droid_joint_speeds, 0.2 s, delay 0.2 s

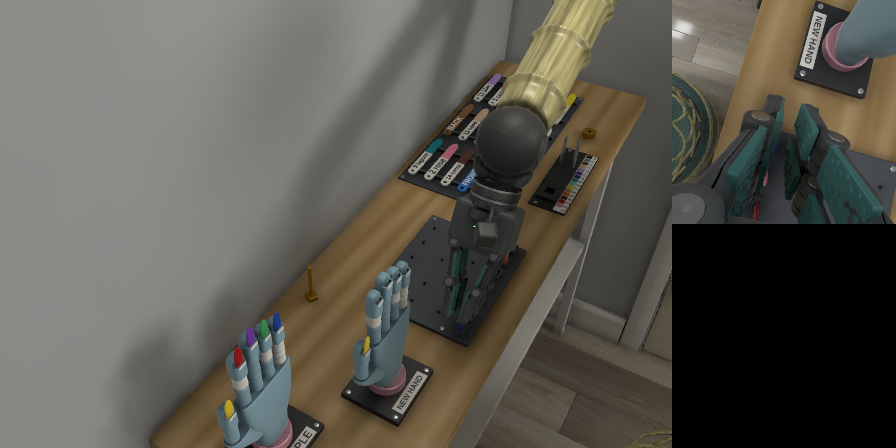R joints 108 13 77 122 -80 -47 2, 454 249 71, -11 43 -90, 97 23 -1, 13. Torso joints 500. Camera 106 793 791, 55 -50 -67, -70 -72 -3

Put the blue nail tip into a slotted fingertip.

[-0.03, -0.02, -0.11, 0.02, -0.12, 0.09, 0.04, 0.88, 0.001]
